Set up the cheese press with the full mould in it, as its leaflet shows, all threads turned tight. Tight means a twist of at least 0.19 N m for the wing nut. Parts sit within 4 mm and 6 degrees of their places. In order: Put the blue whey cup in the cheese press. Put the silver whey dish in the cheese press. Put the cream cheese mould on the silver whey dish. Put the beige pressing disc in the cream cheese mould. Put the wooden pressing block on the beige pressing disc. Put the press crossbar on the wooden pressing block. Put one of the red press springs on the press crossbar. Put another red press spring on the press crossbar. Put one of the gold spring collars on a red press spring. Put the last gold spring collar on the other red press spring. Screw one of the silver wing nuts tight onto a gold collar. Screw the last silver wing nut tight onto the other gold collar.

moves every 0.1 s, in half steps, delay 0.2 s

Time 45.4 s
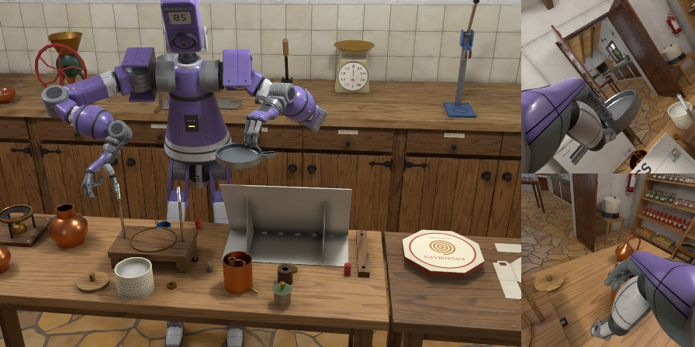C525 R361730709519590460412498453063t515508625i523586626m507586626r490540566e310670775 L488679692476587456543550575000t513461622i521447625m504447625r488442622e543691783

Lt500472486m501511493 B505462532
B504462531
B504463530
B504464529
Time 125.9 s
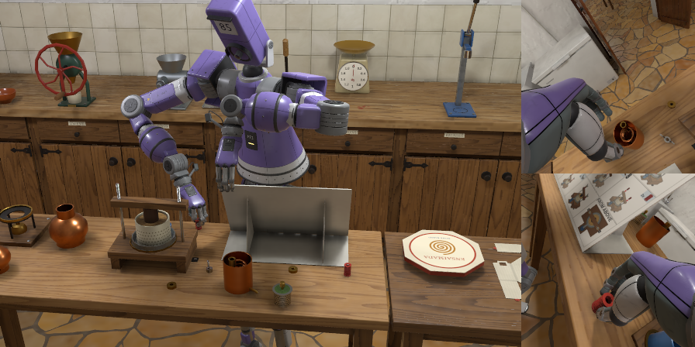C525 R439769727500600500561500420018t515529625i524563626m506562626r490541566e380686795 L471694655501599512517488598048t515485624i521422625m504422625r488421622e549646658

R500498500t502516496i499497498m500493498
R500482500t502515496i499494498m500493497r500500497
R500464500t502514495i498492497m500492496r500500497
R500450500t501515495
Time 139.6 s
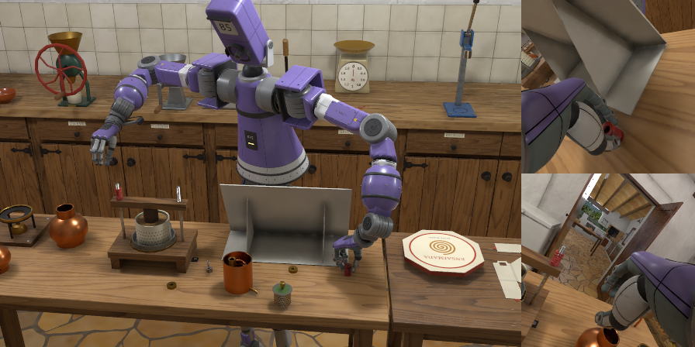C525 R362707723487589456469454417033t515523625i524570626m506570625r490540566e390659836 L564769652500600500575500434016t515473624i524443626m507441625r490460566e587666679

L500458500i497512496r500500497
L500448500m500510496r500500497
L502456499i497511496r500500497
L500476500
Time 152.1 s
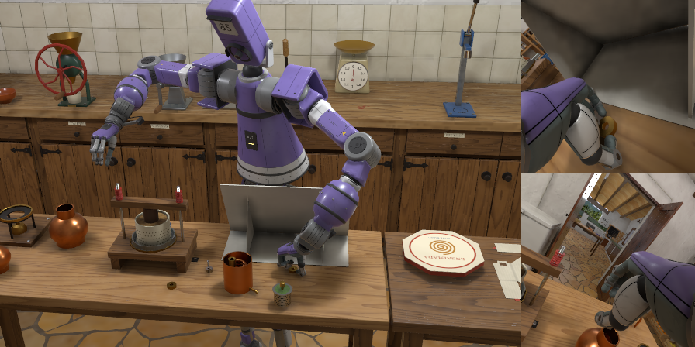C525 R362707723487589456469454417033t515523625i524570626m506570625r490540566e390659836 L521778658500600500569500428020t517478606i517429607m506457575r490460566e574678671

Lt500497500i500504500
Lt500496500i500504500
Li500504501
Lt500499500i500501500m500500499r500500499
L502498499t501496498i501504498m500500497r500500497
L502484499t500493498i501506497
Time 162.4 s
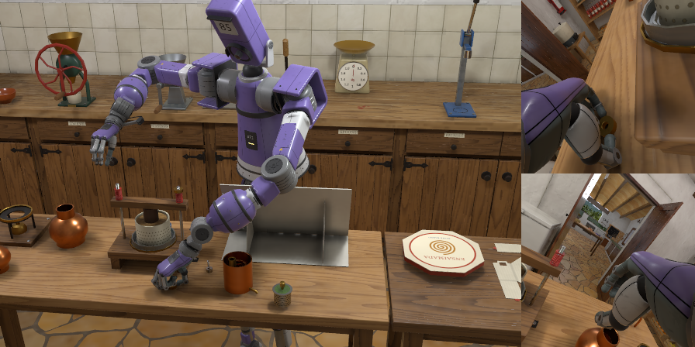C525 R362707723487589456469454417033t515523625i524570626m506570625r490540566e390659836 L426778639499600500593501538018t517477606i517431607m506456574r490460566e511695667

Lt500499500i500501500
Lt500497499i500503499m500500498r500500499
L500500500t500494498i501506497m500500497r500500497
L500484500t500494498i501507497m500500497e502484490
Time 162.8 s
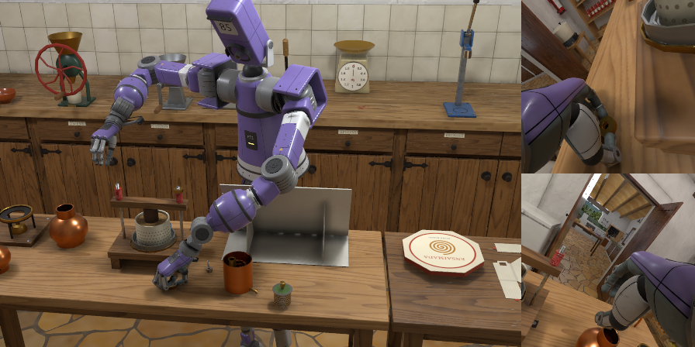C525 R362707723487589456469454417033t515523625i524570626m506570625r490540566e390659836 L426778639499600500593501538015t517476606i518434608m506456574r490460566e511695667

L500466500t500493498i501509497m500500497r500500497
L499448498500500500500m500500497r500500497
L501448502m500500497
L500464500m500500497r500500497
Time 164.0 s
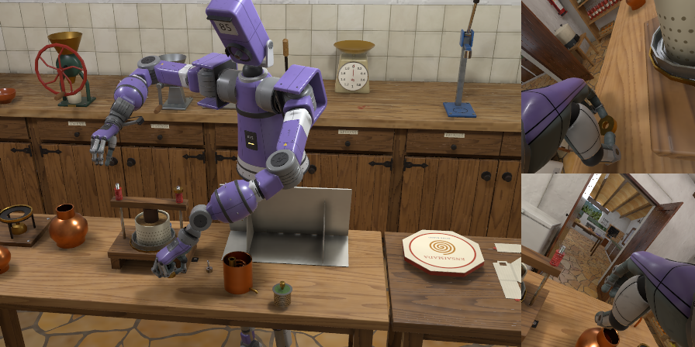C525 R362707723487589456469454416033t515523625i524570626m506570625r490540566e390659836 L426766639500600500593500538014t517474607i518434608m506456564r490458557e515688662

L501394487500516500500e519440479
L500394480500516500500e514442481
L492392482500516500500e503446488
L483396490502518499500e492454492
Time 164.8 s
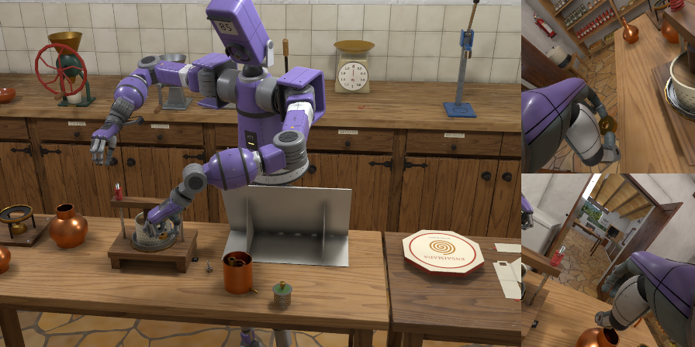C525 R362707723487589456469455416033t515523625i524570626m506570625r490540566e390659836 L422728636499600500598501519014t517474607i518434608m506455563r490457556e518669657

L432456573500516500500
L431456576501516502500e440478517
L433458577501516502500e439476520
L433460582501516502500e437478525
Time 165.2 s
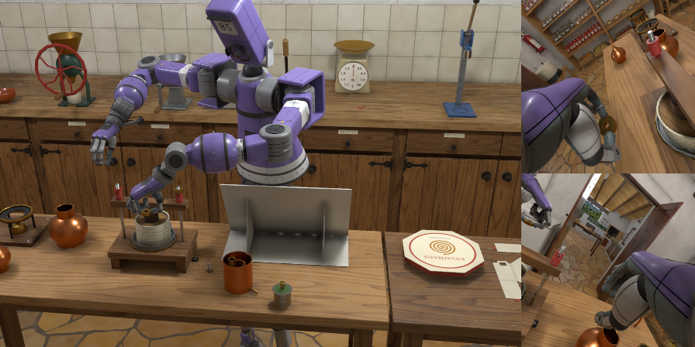C525 R362707723487589456469455416033t515523625i524570626m506570625r490540566e390659836 L409716650499600499600501507014t517474607i518434608m506455563r490457556e507664659

L435462581498516501500
L435464581498516501500
L435470581501516502500
L440478577501514502500
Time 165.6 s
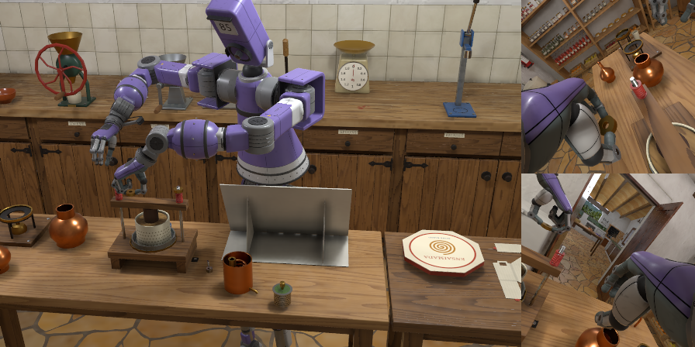C525 R362707723487589456469454417033t515523625i524570626m506570625r490540566e390659836 L395708666498600500600502496014t517474607i518434608m506455563r490457556e494660664

L458498553
L475514533
L490516513500500500500
L497506503
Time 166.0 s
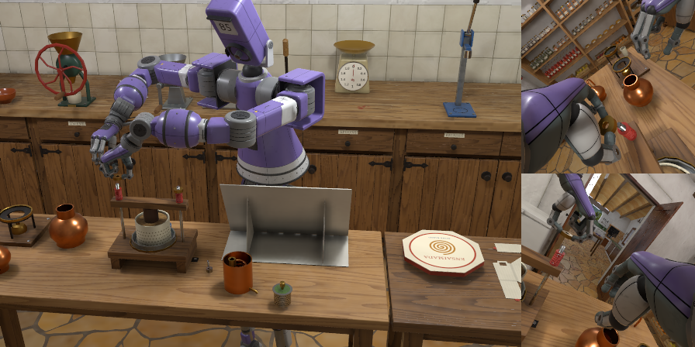C525 R362707723487589456469454417033t515523625i524570626m506570625r490540566e390659836 L383704681498600500599502487014t517474607i518434608m506455563r490457556e482659672

hold
hold
L500506500
L500510500
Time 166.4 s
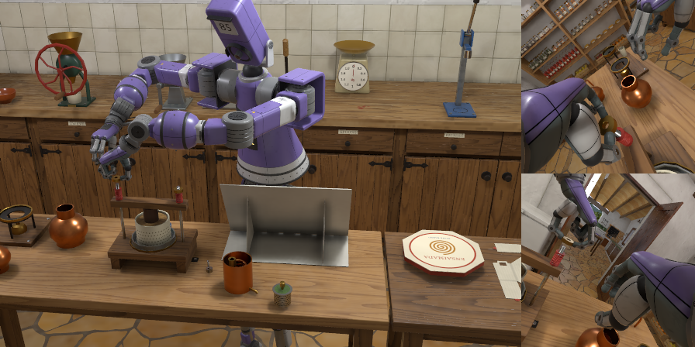C525 R362707723487589456469454417033t515523625i524570626m506570625r490540566e390659836 L382706683498600500599502487014t517474607i518434608m506455563r490457556e480660673

L500514500e500498500
L500514500e500498500
L500512500e500502500
L502510499e500506500
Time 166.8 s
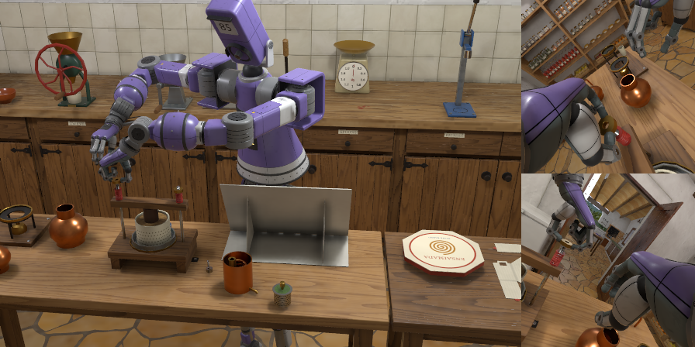C525 R362707723487589456469454417033t515523625i524570626m506570625r490540566e390659836 L382708683498600500599502487014t517474607i518434608m506455563r490457556e480660673

L502510499e500506500
L500508500e498504501
L500506500e498504501
Le497500499
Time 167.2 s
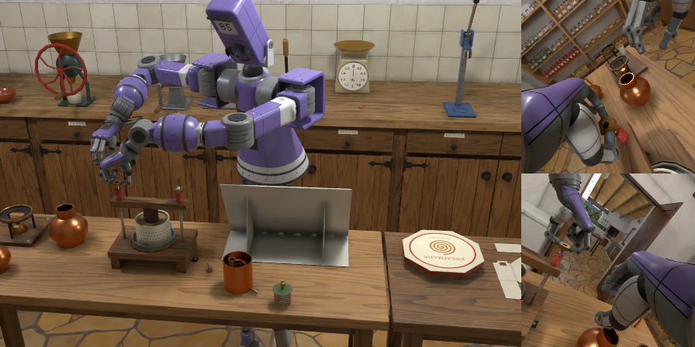C525 R362707723487589456469454417033t515523625i524570626m506570625r490540566e390659836 L382710683498600500599502487014t517474607i518434608m506455563r490457556e481661673

hold
hold
L500510500
L500520500t500495498i501507497
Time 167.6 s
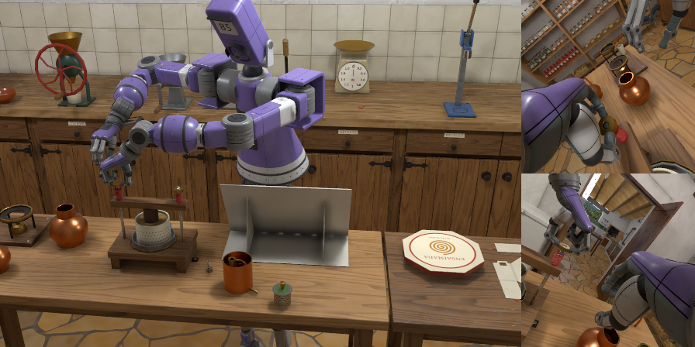C525 R362707723487589456469455416033t515523625i524570626m506570625r490540566e390659836 L382711683498600500599502487014t517474607i518434608m506455563r490457556e481661673

L500518500t500498499i500503499
L500508500t500501500i500499500
Lt500502500
L500502500499500498500t499503500i500498500
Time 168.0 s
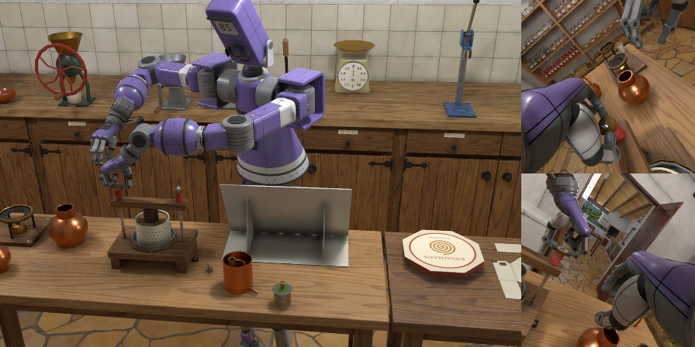C525 R362707723487589456469454417033t515523625i524570626m506570625r490540566e390659836 L382713683498600500599502487014t517474607i518434608m506455563r490457556e481663673

Lt500503500i500498500
Lt499505500i499493500m500500502r500501502
Lm500501505r500501505
Li499495499m500500506r500502506
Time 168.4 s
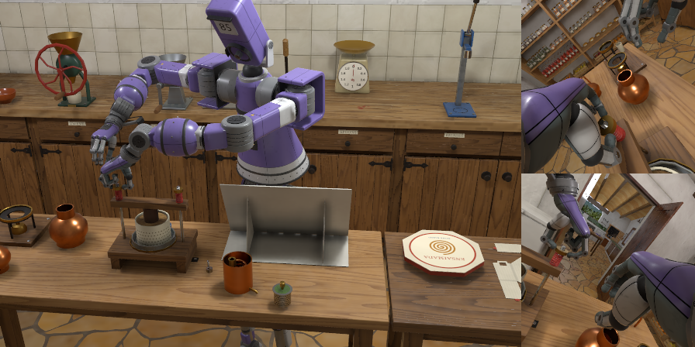C525 R362707723487589456469454417033t515523625i524570626m506570625r490540566e390659836 L382714683498600499599502487019t517477607i518431608m506455563r490457556e480663673

Lm500500506r500502506
R505508502502500499500t500498500i500502500m500502500 L500490500m500500506r500501505
R517522504505502498500 L500470500m500501505r500500504
R534540507511504495500i500502500m500502500 L514452492499496503500i500501500
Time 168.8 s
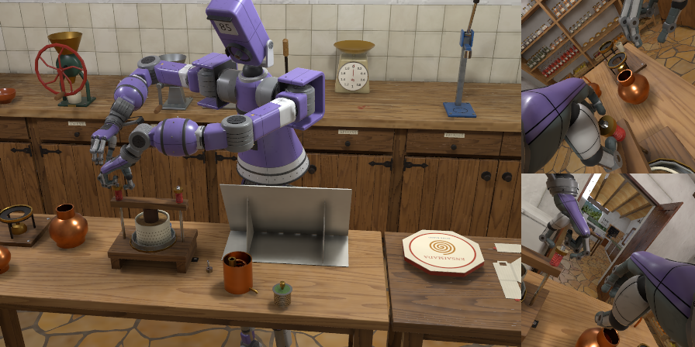C525 R362707723487589456469455416033t515523625i524570626m506570625r490540566e390659836 L382714683498600499599502487025t516481607i517425608m506455570r490460563e480663673

R550560511516506493500t500499500 L541444478498490505500
R562574512521506493500 L569448463499482507500
R567582514523508492500 L588456453498474510500e599466442
R569584513525508491500 L598466449497468512500e610468448
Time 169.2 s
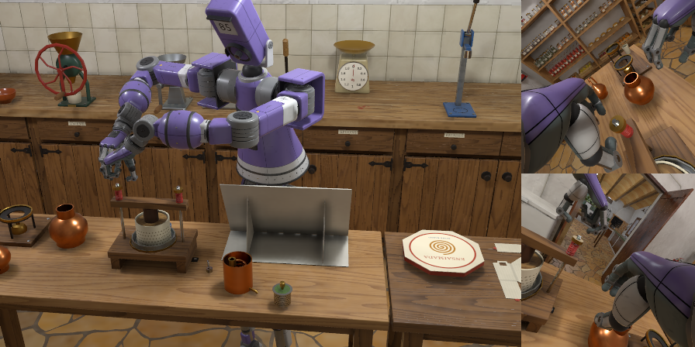C525 R370717726489593465465464414037t515521624i524573626m506573625r490540566e389660835 L387704680496600498600504491024t516481607i517426608m506456574r490460566e485658670

R567584514524508490500 L598472451497466512500
R567584514524506490500 L598474451497466512500
R565588515525506491500e471520438 L599478448497466512500
R567588512525506491500e469522429 L601474447497464512500
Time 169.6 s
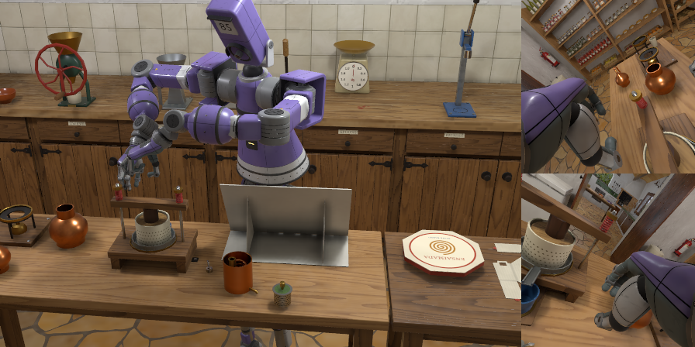C525 R384734729494598482458481411037t515521624i524573626m506573625r490540566e385662829 L407697669487599493598513514024t516481607i517426608m506456574r490460566e507652659

R560584509521506493500e474528424 L601474447497464512500
R552576508517506495500e482534434 L598474449495466513500
R535562505e489530450 L598478449496466511500
R522540499 L598478449496464511500
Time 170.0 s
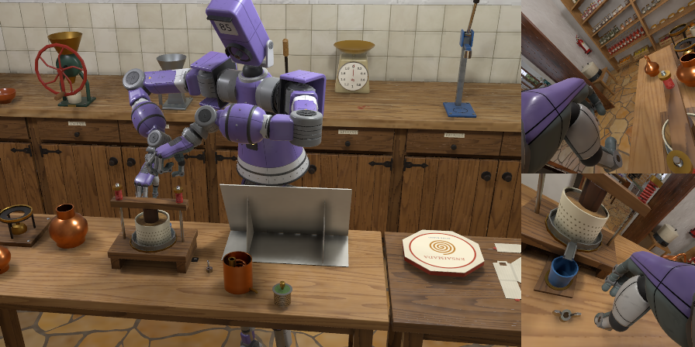C525 R397753732499600498453497412037t515521624i524573626m506573625r490540566e379667816 L427691658480597486589524538024t516481607i517426608m506456574r490460566e530652655

R508520499 L601474447495464513500
L599476448495466513500
L599476448497466512500e590500531
L596476449497466512500
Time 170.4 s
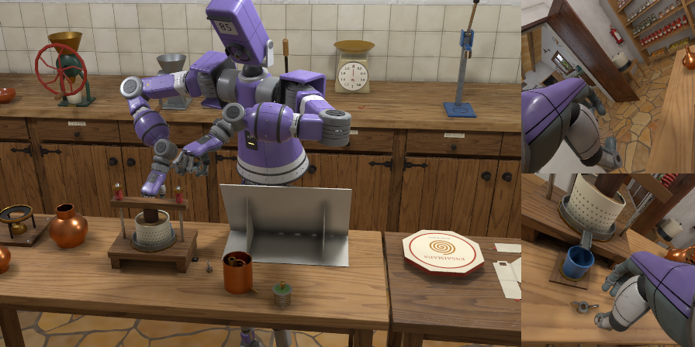C525 R401760732500600500453500412037t515521624i524573626m506573625r490540566e378672808 L448686647475594477575534558024t516481607i517426608m506456574r490460566e550653658

L594476450497466512500
L581480456496470511500
L564484466497476508500
R500500500 L541490478497486503500
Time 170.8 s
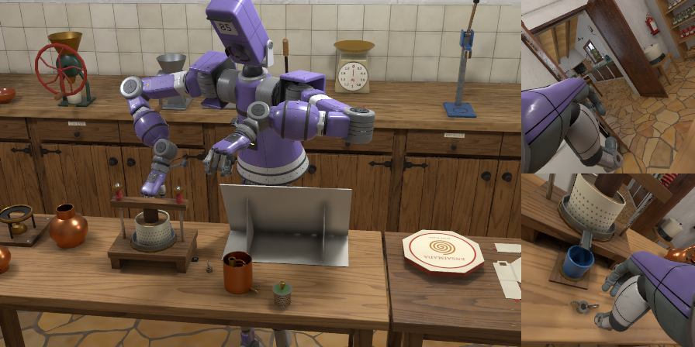C525 R401760732500600500453500412037t515521624i524573626m506573625r490540566e378672808 L468681636473591469555541572024t516481607i517426608m506456574r490460566e568654665

L519496489498494501500
L504500498500498500500
hold
hold
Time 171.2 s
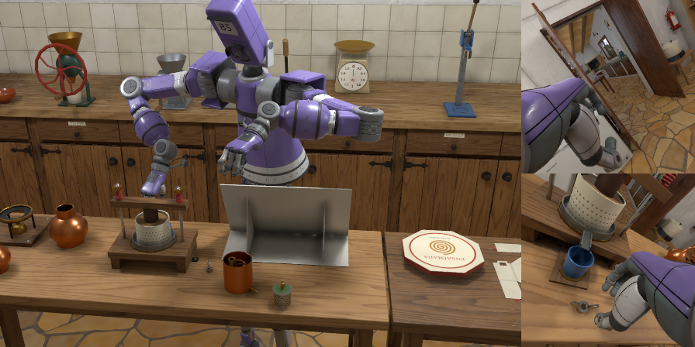C525 R401760732500600500453500412037t515521624i524573626m506573625r490540566e378672808 L475679632473590465547544576024t516481607i517426608m506456574r490460566e575655669

R505514498500498500500
R509532496
R514548492500498500500
R516552491500496500500
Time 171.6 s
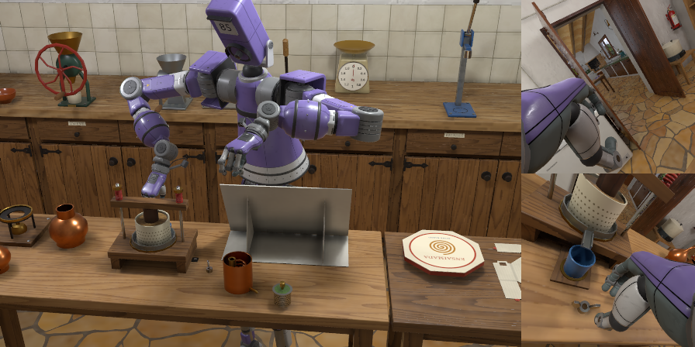C525 R402762732500600500453500412037t515521624i524573626m506573625r490540566e378672808 L475679632473590465547544577024t516481607i517426608m506456574r490460566e575655669

R514546492
R511536495t500503500i500497500m500497500
R505520498t500506500i500494500m500495500
R502510499m500495500
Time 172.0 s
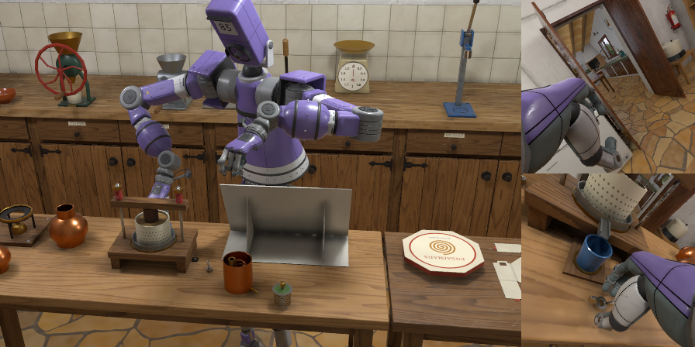C525 R405771730500600500455500411037t515521624i524573626m506573625r490540566e378679802 L475679632473590465547544577024t516481607i517426608m506456574r490460566e575655669

Rt500505500i500494500m500495500
R500502500t500505500i500494500m500495500
Rt500505500i500494500m500495500
Rt500505500i500494500m500495500
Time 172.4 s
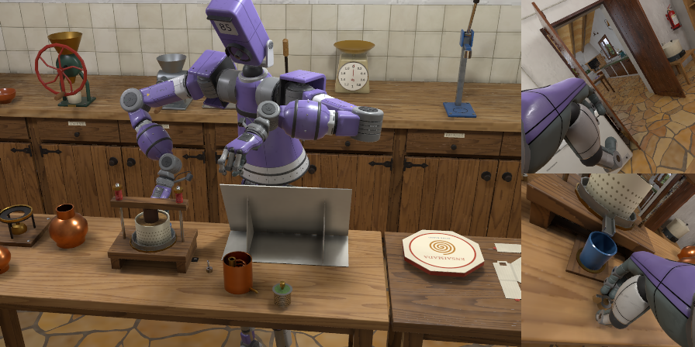C525 R405773730500600500455500411025t515527625i524566626m506566625r490540566e379681800 L475679632473590465547544577024t516481607i517426608m506456574r490460566e575655669

Rt500506500i500494500m500495500
Rt500507500i500494500m500495500
Rt500508499i500493499m500495499
Rt501508498i499496499m500497499
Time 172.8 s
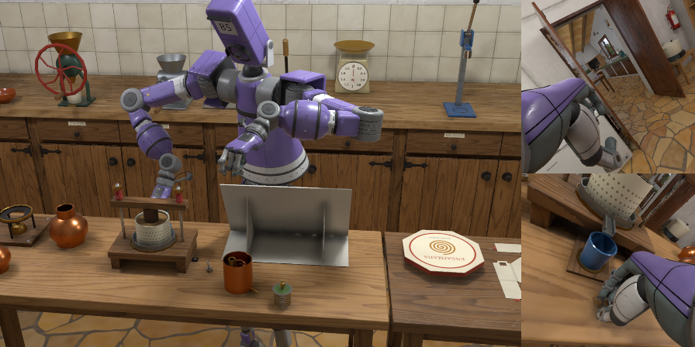C525 R405773730500600500455500411016t515529625i524559626m506560626r490540566e378681800 L475679632473590465547544577024t516481607i517426608m506456574r490460566e575655669

Rt502519493i498492496m500493496r500500498
R498500501t503529488i497488494m499489494r500500497
R498484501t504531487i497486494m499488494e496488502
R500466500m499487493r500500497e494478507
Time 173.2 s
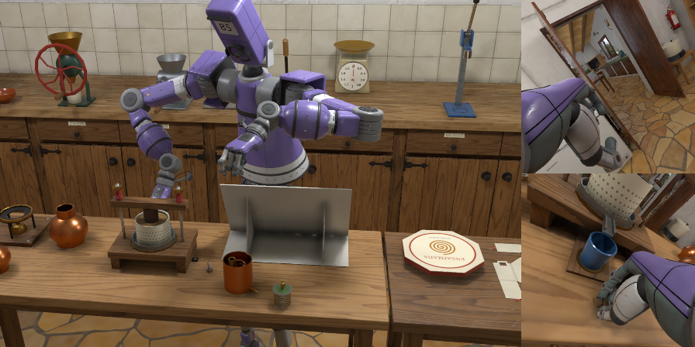C525 R405773730500600500455500411011t515532624i524557625m506559625r490541564e378681800 L475679632473590465547544577024t516481607i517426608m506456574r490460566e575655669

R499450498t503528489i496485494m500486493r500500497
R500450500
R500466500r500501497
hold
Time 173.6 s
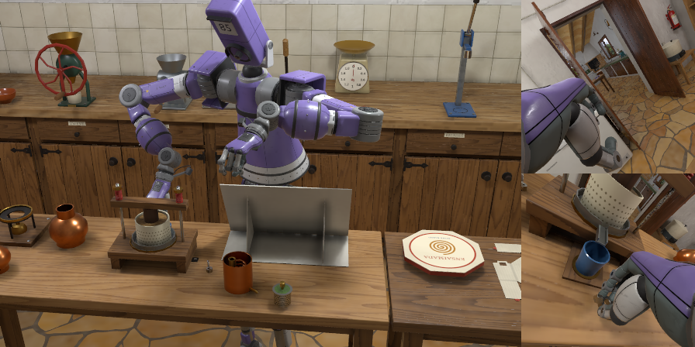C525 R405766730500600500455500411011t515533624i524557626m506559625r490541561e378677802 L475679632473590465547544577024t516481607i517426608m506456574r490460566e575655669

hold
Rr500501497
R500496500
R498480496
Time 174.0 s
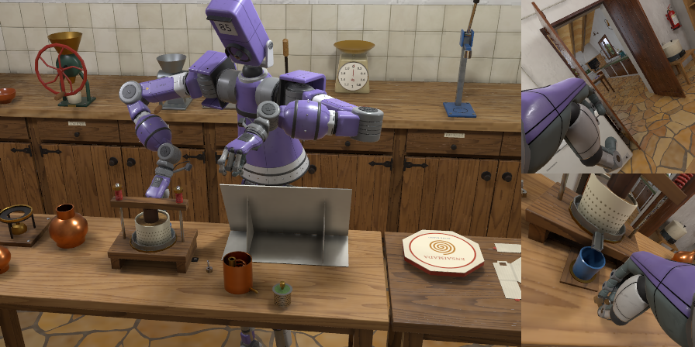C525 R405763730500600500455500411011t515533624i524557626m506559625r490542559e377675804 L475679632473590465547544577024t516481607i517426608m506456574r490460566e575655669

R495458489
R490434472500502500500
R484418453500504500500e491460484
R481410441e490456472
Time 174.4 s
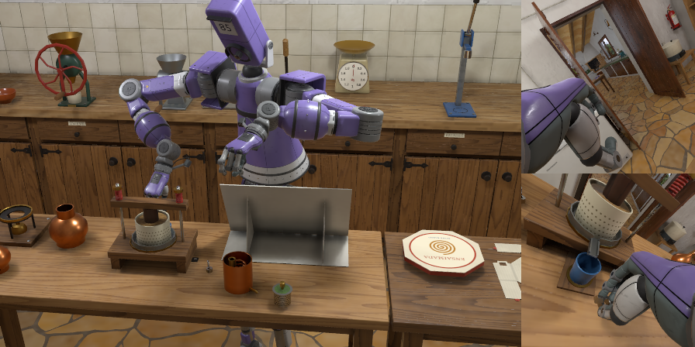C525 R405757729500600500455500411011t515533624i524557626m506559625r490542556e377673805 L475679632473590465547544577024t516481607i517426608m506456574r490460566e575655669

R478406435501502502500e489456465 L499500498
R481410436501504502500e492460462
R481408436e494458461
R483404436500504500500e497454458
